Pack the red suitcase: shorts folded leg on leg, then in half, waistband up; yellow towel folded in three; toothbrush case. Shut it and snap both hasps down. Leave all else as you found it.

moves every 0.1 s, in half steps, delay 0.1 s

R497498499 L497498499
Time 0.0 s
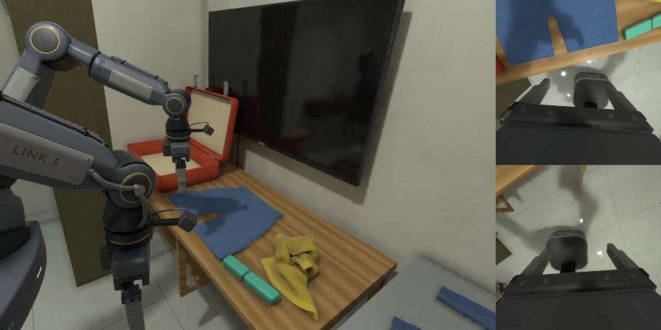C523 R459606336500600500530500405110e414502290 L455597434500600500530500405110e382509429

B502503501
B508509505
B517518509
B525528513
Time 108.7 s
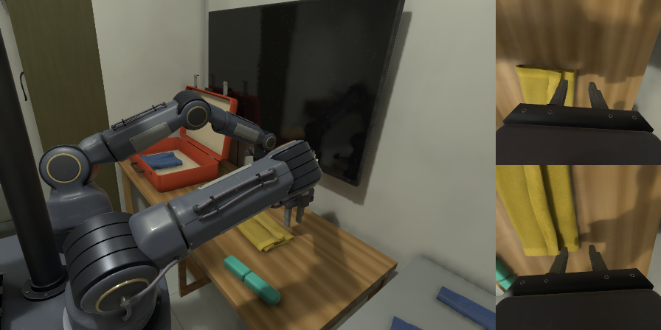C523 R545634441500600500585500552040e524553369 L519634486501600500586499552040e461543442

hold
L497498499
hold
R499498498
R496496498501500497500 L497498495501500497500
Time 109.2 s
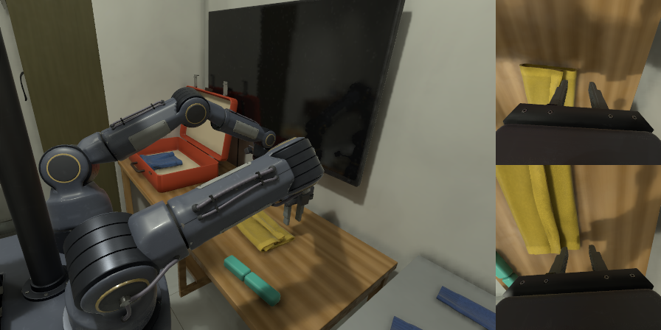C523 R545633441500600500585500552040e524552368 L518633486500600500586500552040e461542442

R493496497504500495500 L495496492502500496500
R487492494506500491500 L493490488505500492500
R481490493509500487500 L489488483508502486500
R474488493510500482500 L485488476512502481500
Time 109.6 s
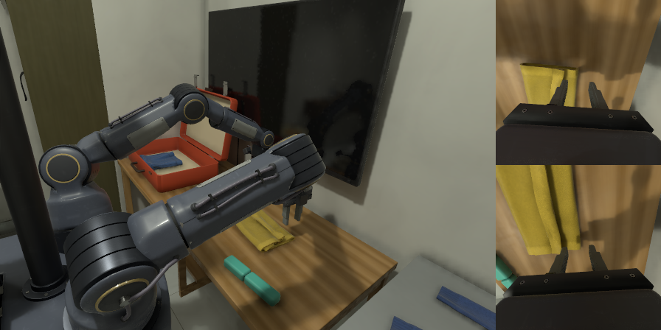C523 R543632440505600503585494552040e524547365 L517632484505600503585494552040e458536439

R470488490514498477500 L482490471514502477500
R469490489516498476500 L480490472514502477500
R469492489516498476500 L481492474514504477500
R473494491514500477500e480462491 L482496478514504474500
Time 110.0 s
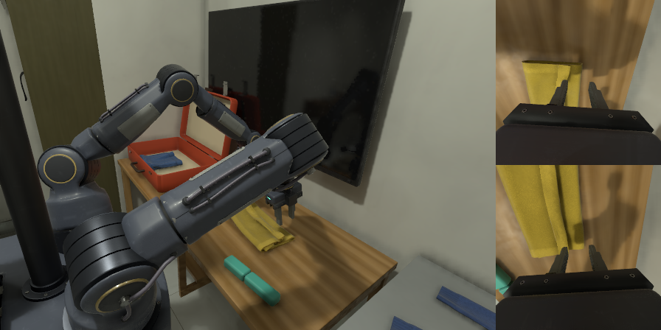C523 R537631438522597513582475551040e520536361 L514631478522597512584475549040e451523434

R477496491514500477500e480468498 L482498483514502474500
R479500490516500476500e476470503 L481500486513502475500
R477504491516500476500 L483504485513504475500
R480508491514500477500 L483508487514502477500
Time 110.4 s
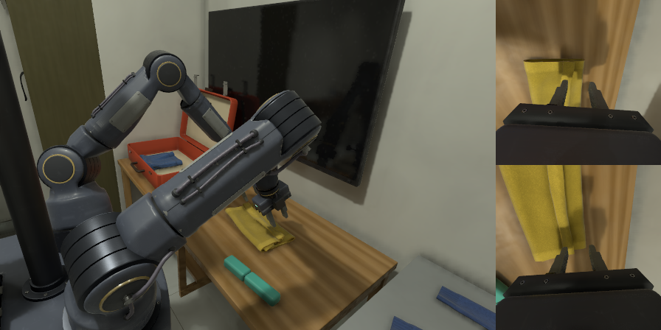C523 R532630436538589524576455548040e515529361 L510631475539589521578455543040e444517436

R482510490514500477500 L485510488514502477500
R486510490513500480500 L488512489510502479500
R490508495510500486500 L490510492508502483500
R492506498506500491500 L494506494507502489500
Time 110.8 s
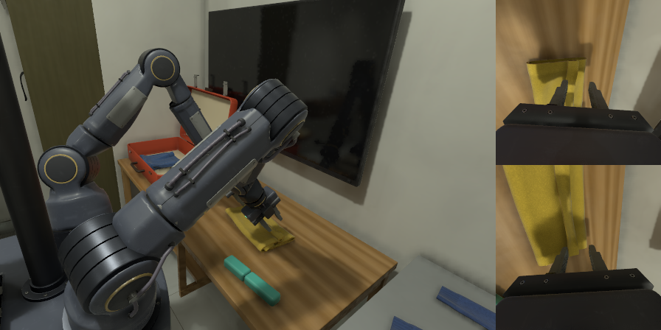C523 R529633435551580532567439543040e511528365 L507633472553580528571440537040e440518443

R495504496505500492500 L495502496505500492500
hold
R499498498
hold
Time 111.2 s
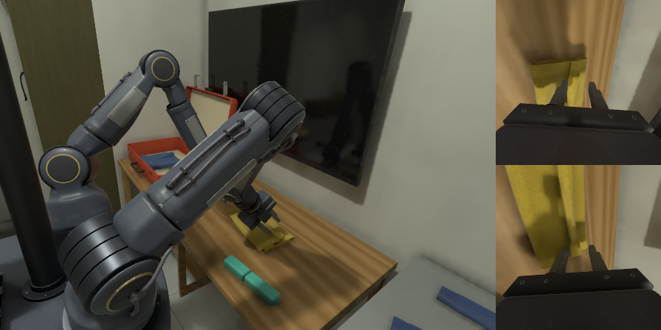C523 R528634434555576534564435541040e511529366 L507634472557576530568436535040e440519444

hold
R498500501
R497500502
R494502506
R492506510
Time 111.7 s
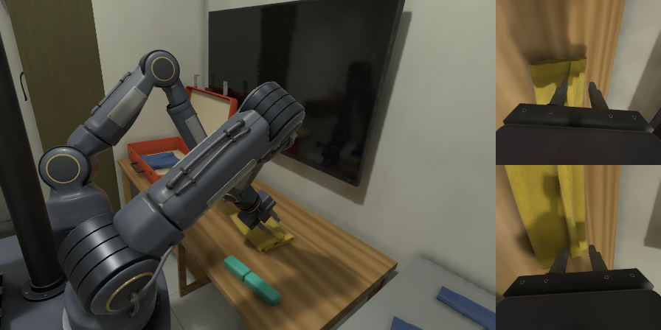C523 R528634435555576534564436541040e511529367 L507634472557577530568436535040e440519444

R491510513
R491512515
R492516514
R496518512
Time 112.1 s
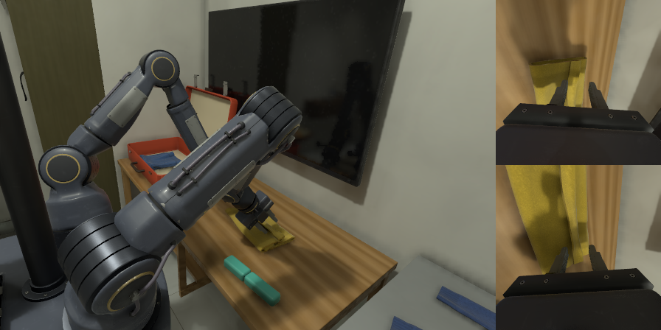C523 R526637439555576534564436541040e511532371 L507634472557577530568436535040e440519444

R502516511
R507512512
R515506512
R519502512
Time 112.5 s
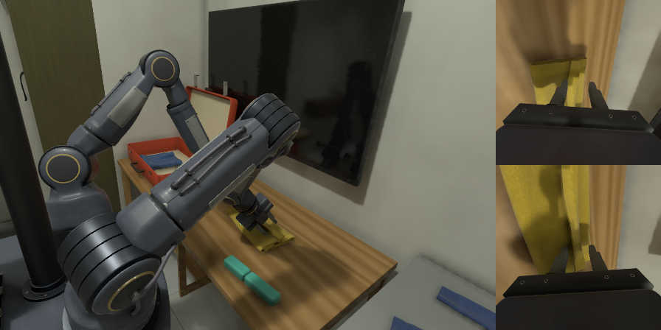C523 R528640441555576534564435541040e511535373 L507634472557577530568436535040e440519444

R518498510498500504500
R515496509495500508500
R513494509495500508500
R510492505495500508500
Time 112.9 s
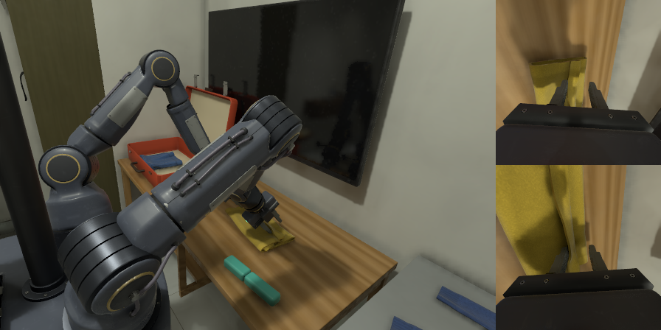C523 R532640444551580532567439543040e512536373 L507634472557577530568436535040e440519444

R508492505494500509500
R507492503495500510500
R509494504495500510500
R509494504494500509500
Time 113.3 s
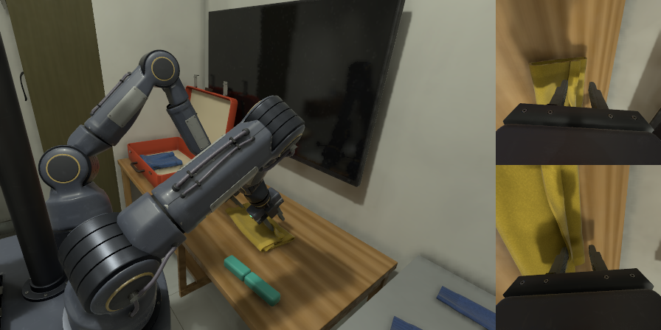C523 R534638445545584528571446545040e514536371 L507634472557577530568436535040e440519444

R509496506494500509500
R511498507495500508500
R514500508495500508500
R514502508495500508500
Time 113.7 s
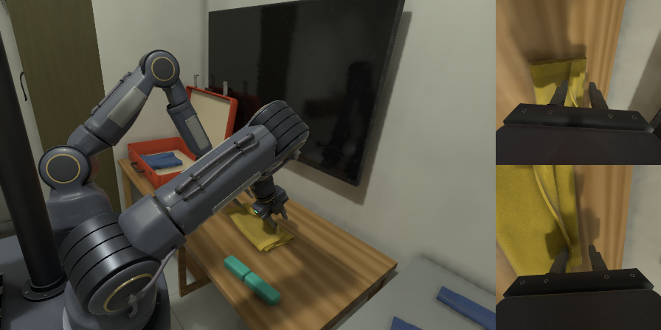C523 R536638447540588525574453547040e516538370 L507634472557577530568436535040e440519444

R515504509495500508500
R516504511497500507500
R515502509
R511500507
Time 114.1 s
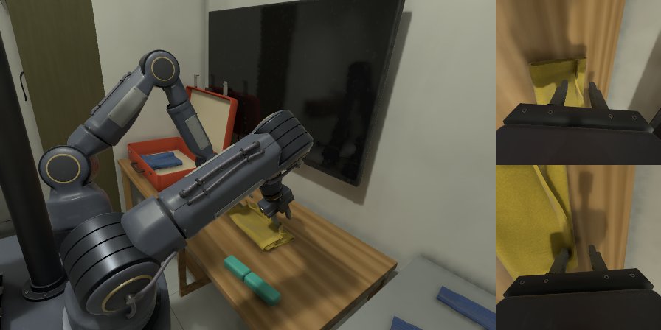C523 R540639449536591522577458548040e518542371 L507634472557577530568436535040e440519444

R506498506
R505498504
hold
hold
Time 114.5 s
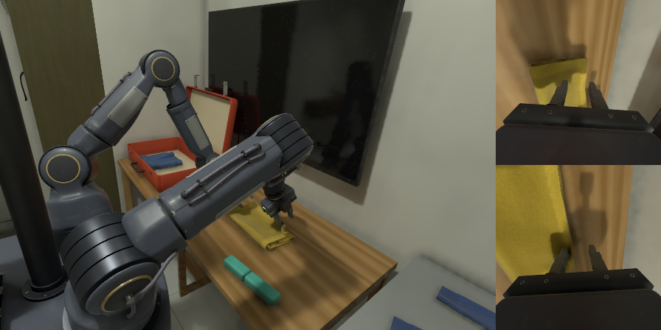C523 R541639450536591523577458548040e518543371 L507634472557577530568436535040e440519444

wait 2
R498498497
R498496494
R500492488
R502492485
R506492480
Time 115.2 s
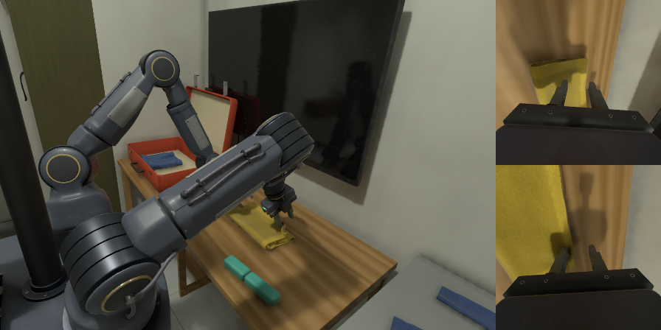C523 R541638448536591523576458548040e518541369 L507634472557577530568436535040e440519444

R509494477
R513498475
R516498476
R517496478
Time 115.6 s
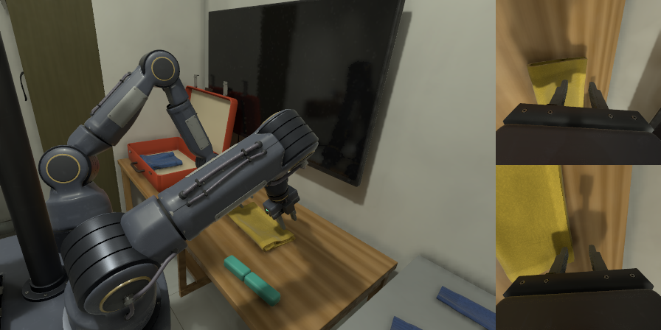C523 R544638444536591523577458548040e519540366 L507634472557577530568436535040e440519444

R520496480
R524496485
R524494489
R521490496
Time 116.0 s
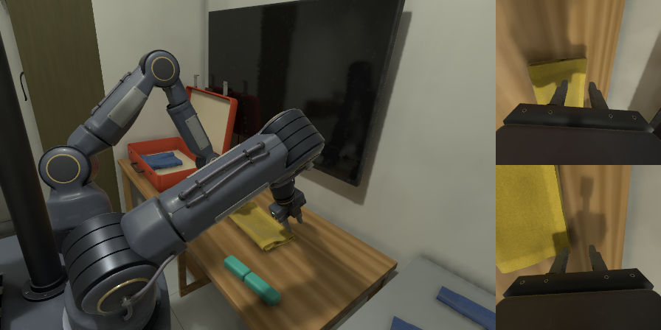C523 R549637440536591523577458548040e521539362 L507634472557577530568436535040e440519444

R515486502
R509484504
R505482504
R501484502
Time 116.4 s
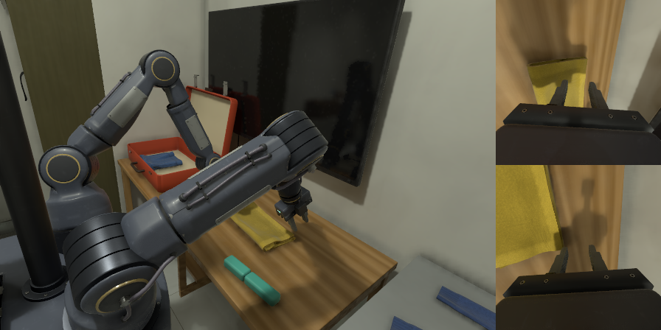C523 R552635441536591523577458548040e521539361 L507634472557577530568436535040e440519444

R500490500
R499496498
hold
hold
R493498497498500501500 L500498500498500501500
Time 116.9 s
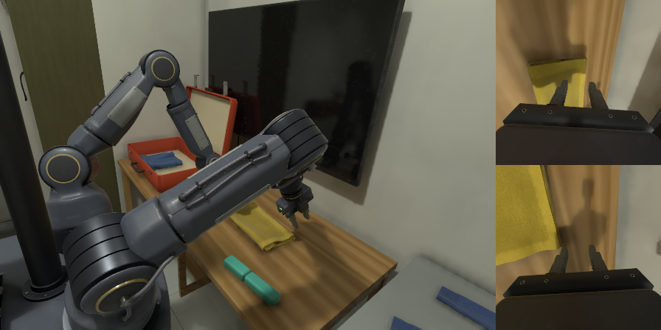C523 R552633441536591523577458548040e521539361 L507634472557577530568436535040e440519444

R488498496498500504503 L498498501498500504500
R482498495496500505500 L497496502496498509500
R475498490495500508505 L494494502492496514504
R465498486495500510500 L494494502488496519500
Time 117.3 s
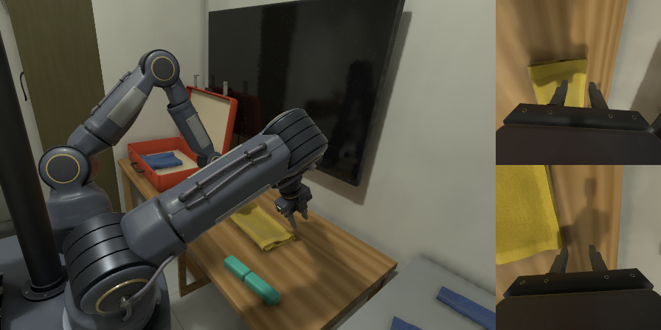C523 R550633440533592520578461549040e521538361 L506634472553580528571440538040e441517441

R463498486492500514500 L493494504489496524506
R463498486491500515500 L495496503489494524500
R465500486491500515505 L497496502487494525509
R465500486491500515500 L495498503487494525500
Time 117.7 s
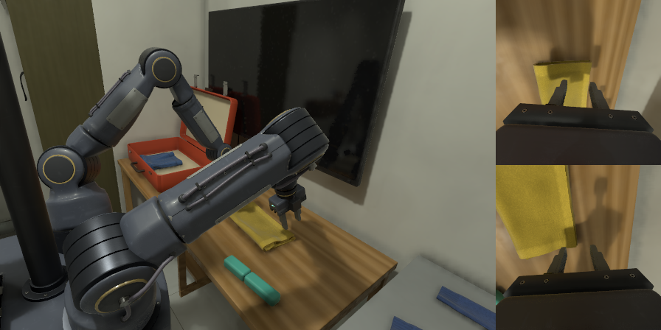C523 R542633437523596515581472551050e521538360 L505633473538590522578456545049e446517432

R471500488492500514500 L494500502487494525500
R472502489492500514500 L496502500487496525500
R475506490491500515504 L497506499484498524505
R477514491491500515500e514528503 L498516501483498522500
